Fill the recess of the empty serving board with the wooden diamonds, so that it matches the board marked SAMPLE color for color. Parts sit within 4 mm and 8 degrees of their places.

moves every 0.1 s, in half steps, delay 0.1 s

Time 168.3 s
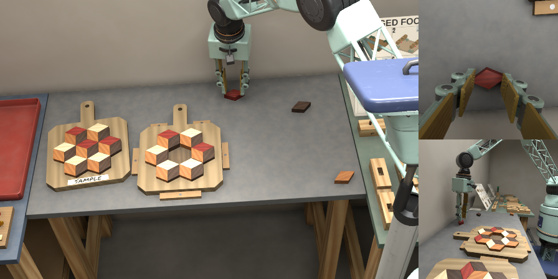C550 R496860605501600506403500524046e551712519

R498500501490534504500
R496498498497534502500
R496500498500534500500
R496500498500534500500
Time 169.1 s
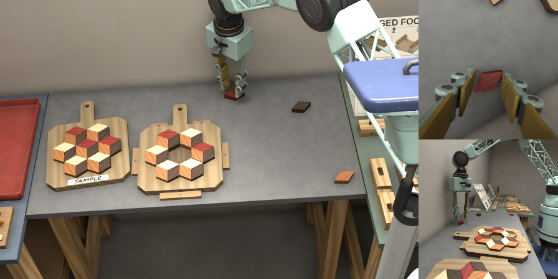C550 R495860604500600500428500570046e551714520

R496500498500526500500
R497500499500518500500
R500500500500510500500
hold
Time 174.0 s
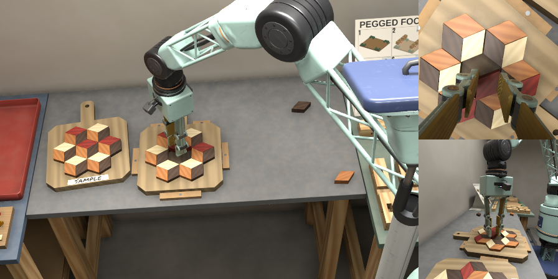C550 R453861545497600506448494585033e529701484

R501506494516498511500
R501502497508498505500
R500500500500500500500
hold
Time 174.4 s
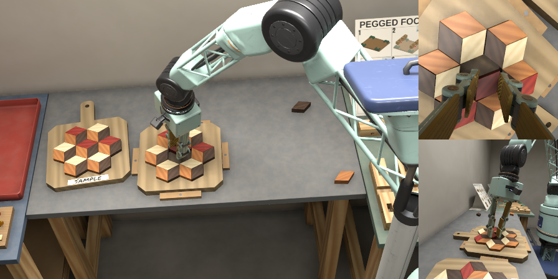C550 R453862545489598517448480583033e531697480

hold
R500500500501500502513
hold
hold
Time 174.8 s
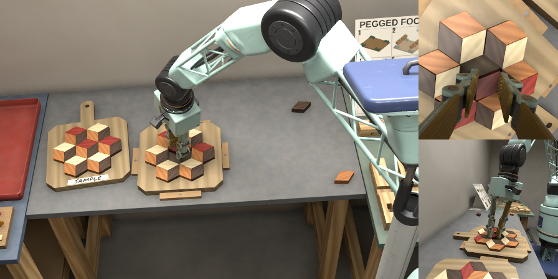C550 R453862545489598516448481583033e531697481

hold
R499500503
R498500511
R496500517
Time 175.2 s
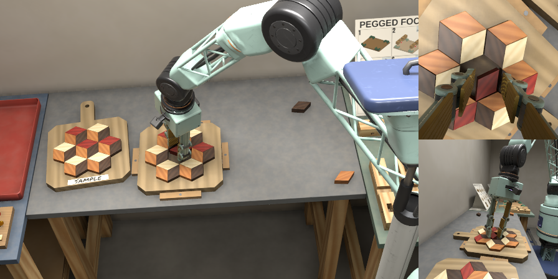C550 R453862545489598516448480583047e531697481

R497500514
hold
hold
hold
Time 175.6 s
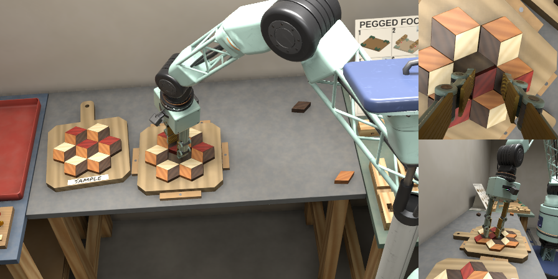C550 R453862547490598516448481583047e531698482

R502496496495500496500
R506492491487500491500
R513480494479500485500
R521468496473500484500
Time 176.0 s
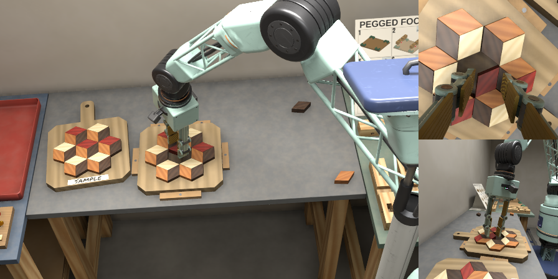C550 R454859546495600508447490584047e530700484

R548472491482496490500
R576482482492492495500
R598490476497490499500
R606498477499490498500
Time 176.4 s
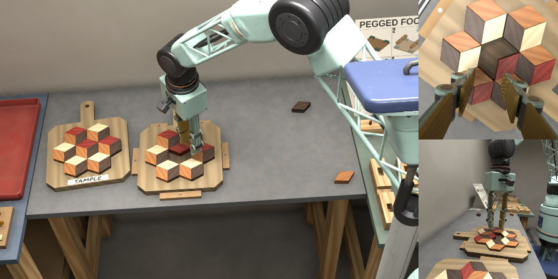C550 R468855543499600501443499582047e538694485

R612500474499490498500
R609498474499488498500
R609498474498488497500
R609498474498490497500
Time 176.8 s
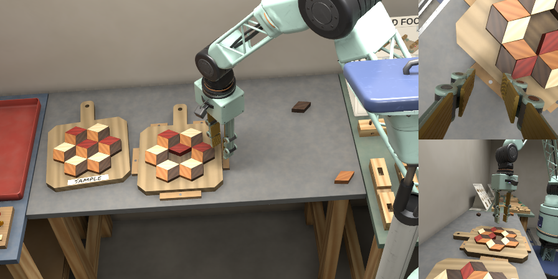C550 R489855538498600501437498578047e548686482

R609500474498490497500
R609500474500490496500
R609500474498490494500
R610500475498490494500
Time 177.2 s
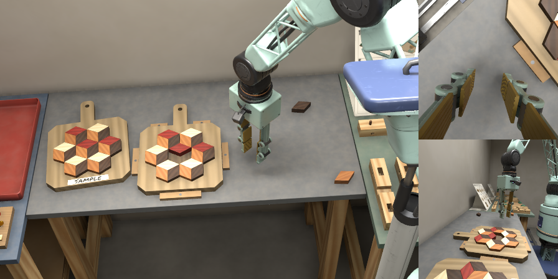C550 R512855533498600501431498573047e561678480

R610500475498490497500
R609500474498490497500
R609500474500490496500
R607500475498490494500
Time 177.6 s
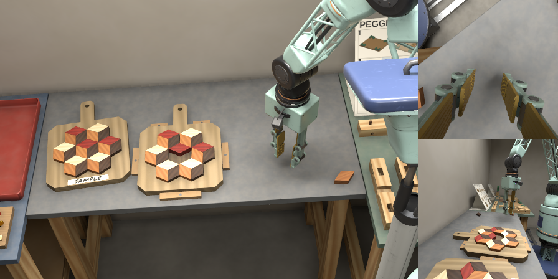C550 R538855527498600501425498566047e577670476

R609500474498488494500
R607504475500488496500
R602510473500490496500
R595518478498492497500
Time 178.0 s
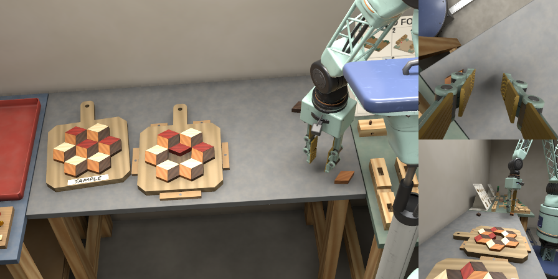C550 R561856521498600501420498560047e589666475

R575522483498492494500
R554520487498494494500
R528512492
R511506498
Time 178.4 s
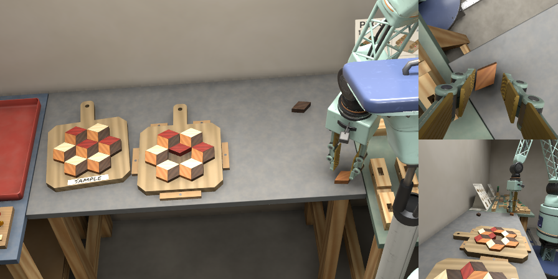C550 R574860518499600500417499556047e594666478

hold
hold
R501516502
R499530503500498500500
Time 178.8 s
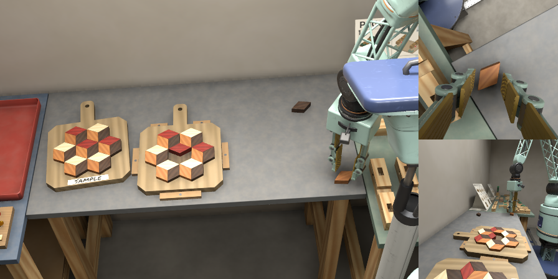C550 R574860518500600500417500556047e593666478

R499530503
R500518500
hold
hold
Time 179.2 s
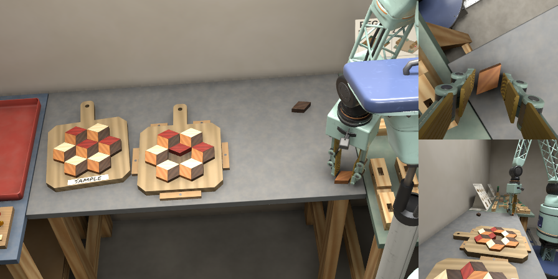C550 R573866519500600500417500556047e590670484

hold
R500500500500500500478
hold
hold
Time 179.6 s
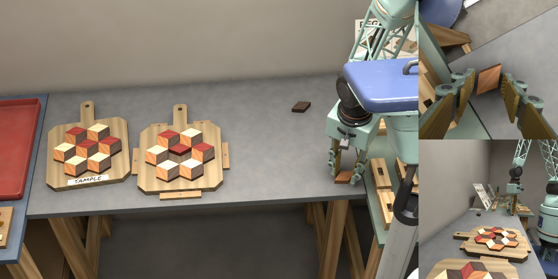C550 R574866518500600500417500556047e590669484

hold
hold
hold
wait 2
R500478500
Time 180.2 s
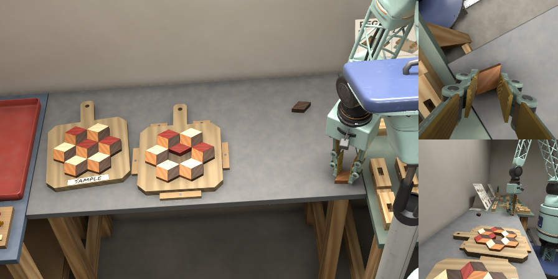C550 R574866518500600500417500556033e590669484

R494454502500498500500
R469444503500484500500
R440454510500470500500
R416468513499462498500
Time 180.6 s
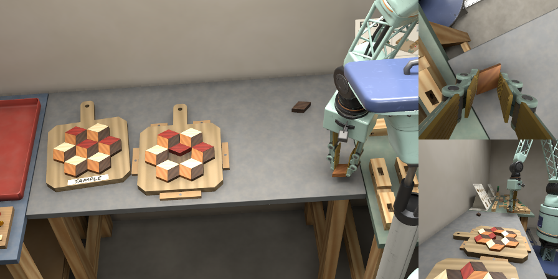C550 R567855520500600500411500546033e592665474

R404482516498460501500
R395496517499460503500
R395500517500462504500
R395502517499462506500
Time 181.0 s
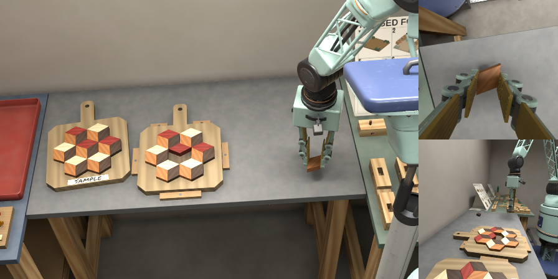C550 R549853522502600500402502522033e583666473

R395502517499460506500
R395502517499460506500
R395502517500462504500
R396502519500462504500
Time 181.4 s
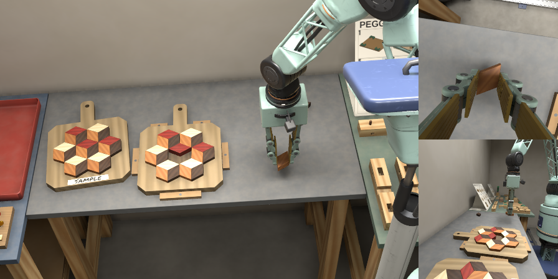C550 R526853526502600500400502493033e571671475

R395504517500460504500
R395504517500460504500
R395502517500462504500
R396502519500462504500
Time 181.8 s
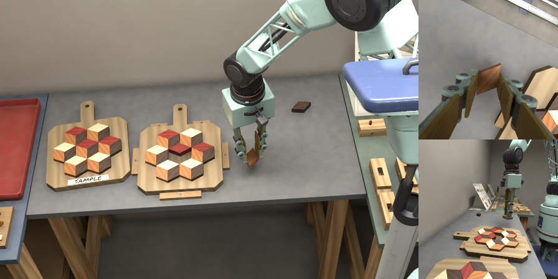C550 R504853530502600500406502465033e559677477

R395502517500460504500
R396504519500460504500
R395502517500462504500
R396504519500462504500
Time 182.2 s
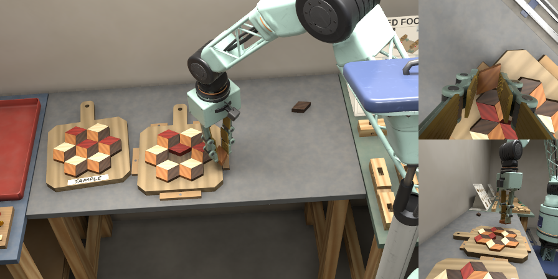C550 R479853534502600499423501436033e544687480

R398506518500462504500
R402510517500460504500
R410512515500462504500
R425514512503470505500
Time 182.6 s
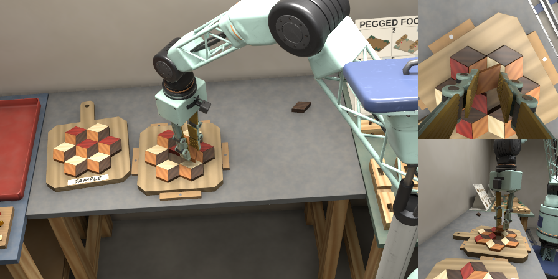C550 R458854537502600499444500417033e532698482

R444516509503478505500
R470510505
hold
R502500499499500503500
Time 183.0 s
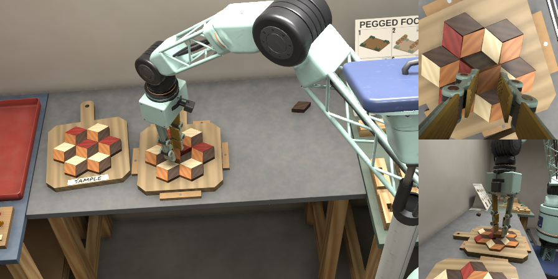C550 R450856539500600500453501412033e527702483

hold
hold
R503504505487500506500
R504508510477500512500
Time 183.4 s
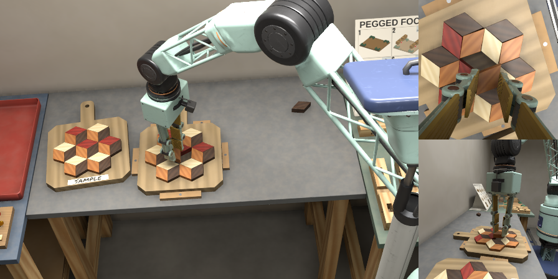C550 R451856539499600498453498412033e528702484

R500510514479500511500
R494510513492500505500
R493512504510500494500
R494510494525500487500
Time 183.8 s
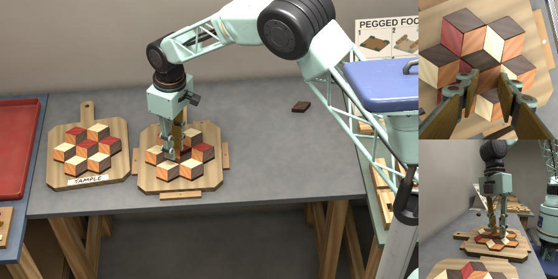C550 R450859541496599490453489412033e529705489

R495510492522500491500
R495512496
hold
R500502500
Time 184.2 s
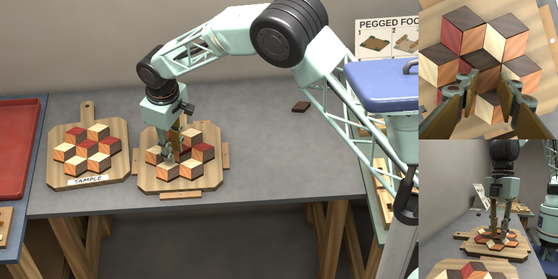C550 R449861540500600500453500412033e526704485

R500502500500500500500
hold
R500502500500500500513
hold
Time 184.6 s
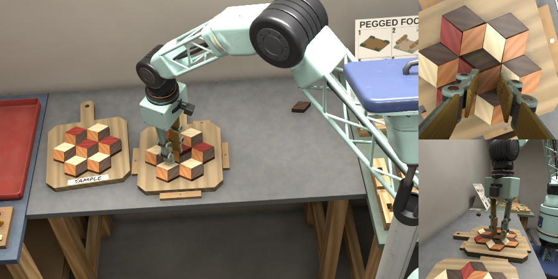C550 R449861540500600500453500412033e525705485

hold
hold
hold
hold
R504486502
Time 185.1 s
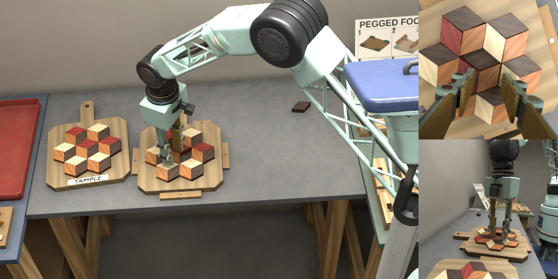C550 R449861540500600500453500412046e526704485

R510472505500502500500
R531470516500516500500
R554484525500530500500
R569492534500536500500
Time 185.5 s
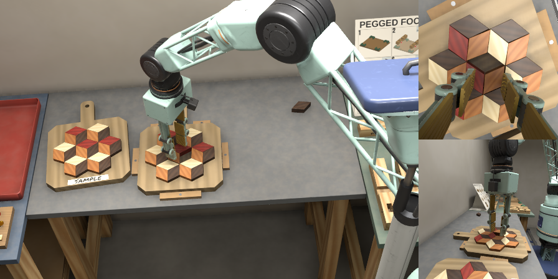C550 R456856543500600500443500418047e531700485

R573494537500536500500
R576498537499538498500
R576498537499538498500
R576498537499536498500
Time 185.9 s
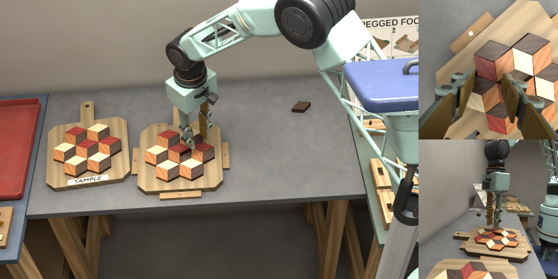C550 R472855551499600500422499437047e540696490

R576502537501536497500
R576500537501536497500
R576498537501536497500
R576500537501538497500
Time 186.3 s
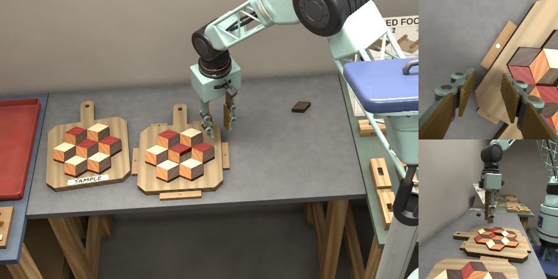C550 R488855559499600500408499461047e550692494

R575502536501538497500
R576500537501536497500
R576500537501536497500
R574500538501536497500
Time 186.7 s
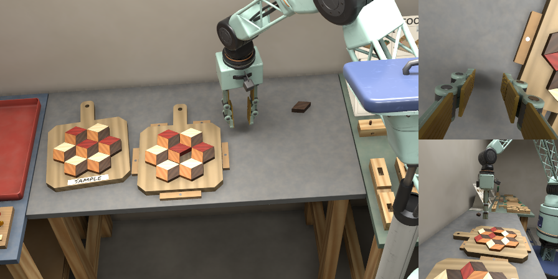C550 R505855567499600500401499488047e558690499

R573498537501536497500
R575498536501536497500
R576500537501538497500
R576502537501538497500
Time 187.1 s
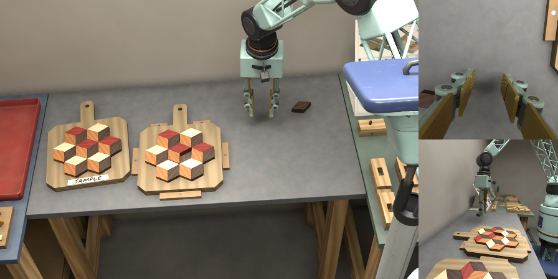C550 R519855575499600500401499512047e565689502

R576502537501536497500
R575502536502536499500
R575506536502536499500
R571514533501536497500
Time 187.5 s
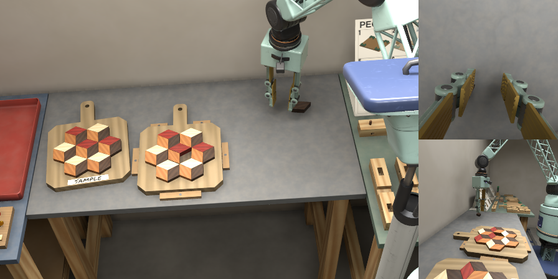C550 R535855583499600500408499540047e574689507

R564520533501536497500
R550520527501530497500
R538516519501520497500
R520510509501510497500
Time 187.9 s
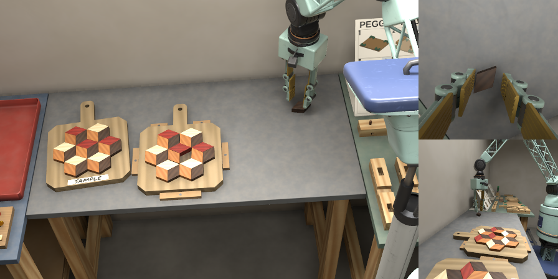C550 R549860589499600499421500562047e582691513

hold
hold
hold
R500516500502498499500
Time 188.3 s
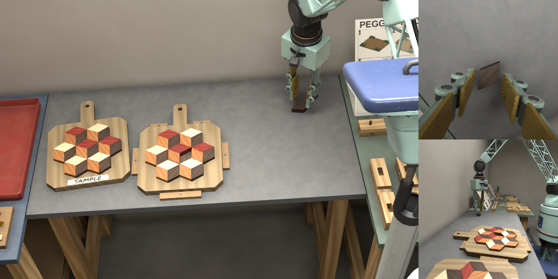C550 R549860590500600500422500563047e582691514

R500530500
R500530500
R500518500
R500508500
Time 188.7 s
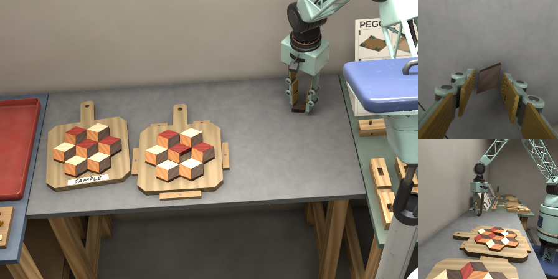C550 R549865590500600500422500562047e580694516

hold
hold
R500498500500500500478
hold
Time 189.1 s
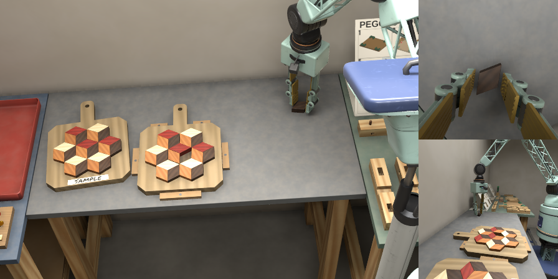C550 R549866590500600500422500562047e580694516

R500500500
hold
hold
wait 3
R500478500
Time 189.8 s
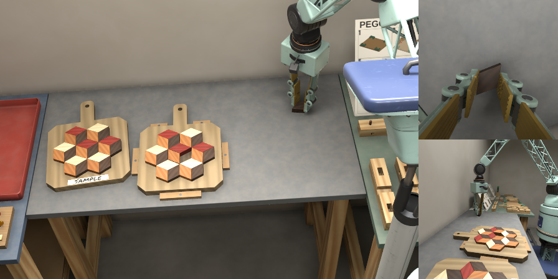C550 R549866590500600500422500562033e580694516

R496454498501498502500
R473444484500492500500
R444454472500484500500
R423468461499480498500
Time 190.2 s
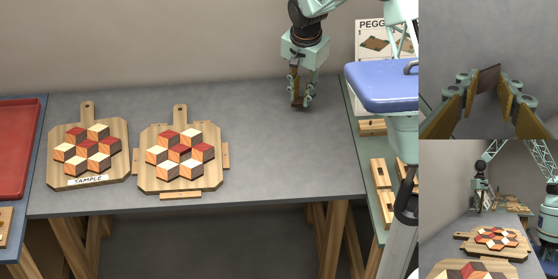C550 R546857588500600501419499559033e580689509

R413480453499480498500
R408496452498480501500
R408498452498480501500
R408500452498482504500
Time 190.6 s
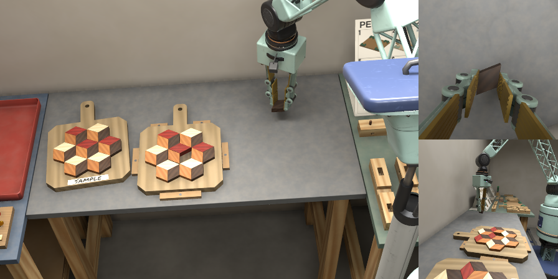C550 R529853579502600501412501547033e571688504

R408500452498482504500
R408500452498480504500
R406502453499480503500
R409502454499482503500
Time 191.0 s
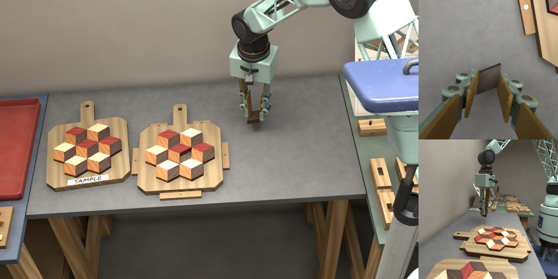C550 R507853567501600501405501532033e558689497

R408500452499482503500
R408500452498480504500
R407500450498480504500
R408502452499480503500
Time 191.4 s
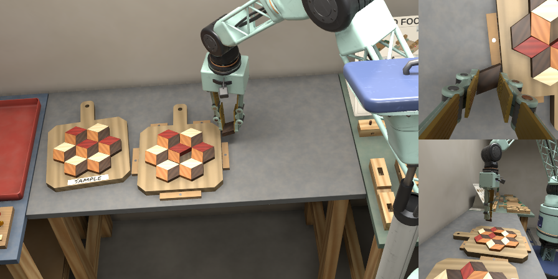C550 R487853556501600501402501518033e547692491

R411502453499480503500
R413508456499480503500
R419510459499482503500
R434514466499486503500
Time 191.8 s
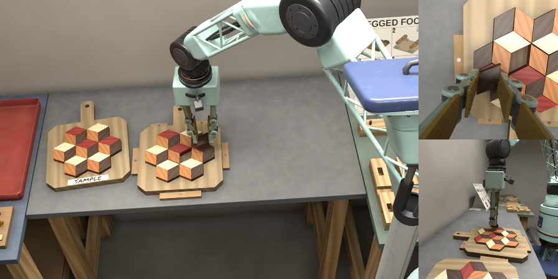C550 R470854547501600501400501505033e539695487

R452514473499490503500
R475508487498494504500
hold
hold
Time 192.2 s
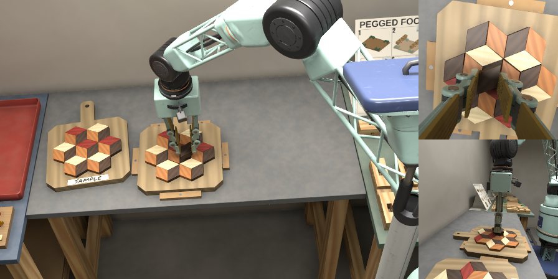C550 R459856541501600501400501497033e532699484

hold
R500500496514500491500
R495502492525500487500
R490504488523500488500
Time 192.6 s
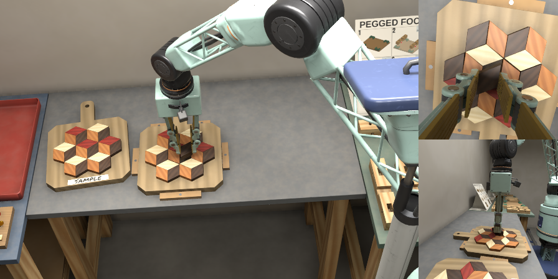C550 R459856541503600505400503497033e530698481

R492506491
R495506492
R497504492497500502500
R502506499485500507500
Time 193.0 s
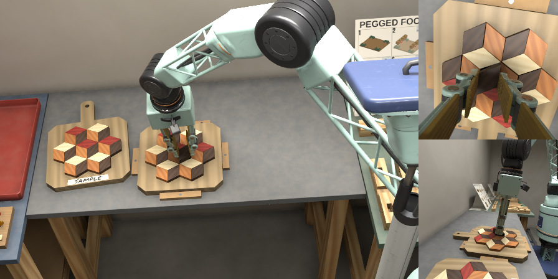C550 R458858539507599512400507497033e528698478

R504510507475500513500
R504516510479500511500
R502516506
R501510502499500503500
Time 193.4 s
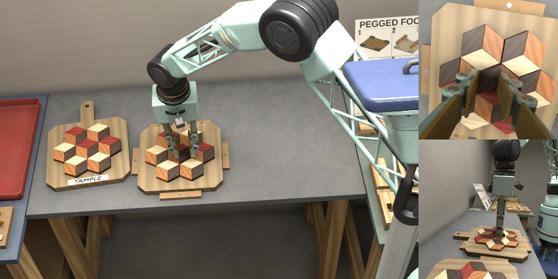C550 R458860540501600500400501496033e530701485

hold
hold
hold
R498500501500500500513
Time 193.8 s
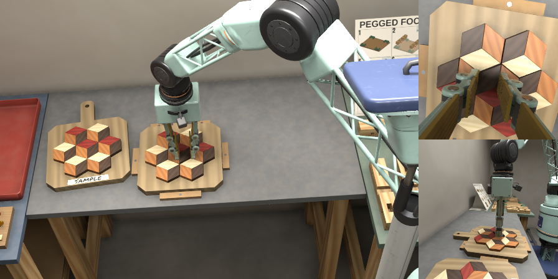C550 R458861540500600500400500496033e530700485

hold
hold
hold
hold
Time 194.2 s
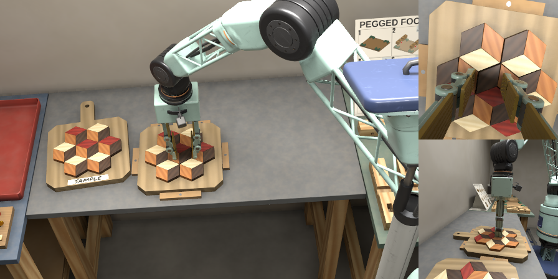C550 R458861540500600500400500496046e530700485

hold
R502478499
R500454500500500500540
R498440501500500500540
R494444502500500500540
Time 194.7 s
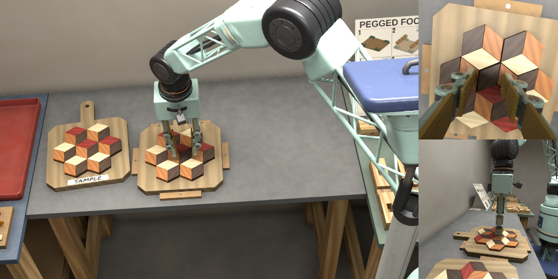C550 R458854540499600500400499496047e533697483

R494434502499500498540
R491420501499500498540
R489412502500500500540
R489404502500500500540
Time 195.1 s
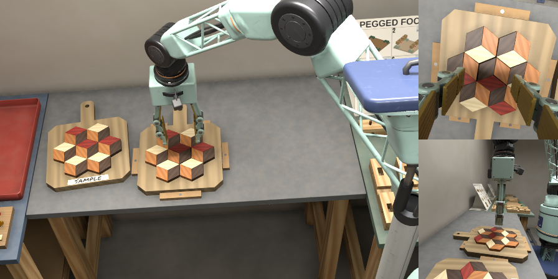C550 R457839540500600500400500496087e538691479

R492406503499500498540
R490412504499500498540
R491428501499500498540
R494448502500500500540
